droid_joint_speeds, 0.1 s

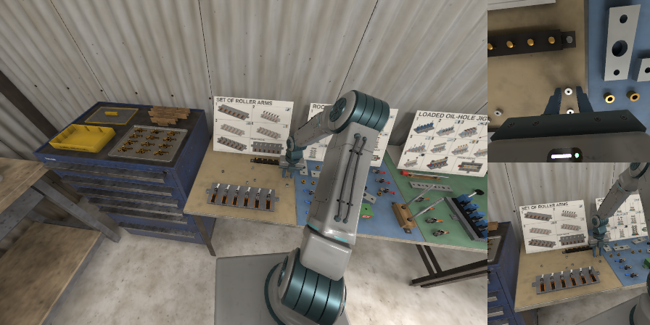R joints 29 50 20 102 -29 34 21, 560 -120 17, -1 0 -100, -21 -98 0, 29. Torso joints 549. Base. Head -4 48. Camera 2 144 756, 67 -5 -74, -7 -100 0

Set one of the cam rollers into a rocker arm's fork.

[0.00, 0.00, 0.00, 0.00, 0.00, 0.00, 0.00, 0.92, 0.000, 0.000, 0.000, 0.00, 0.00, 0.00]
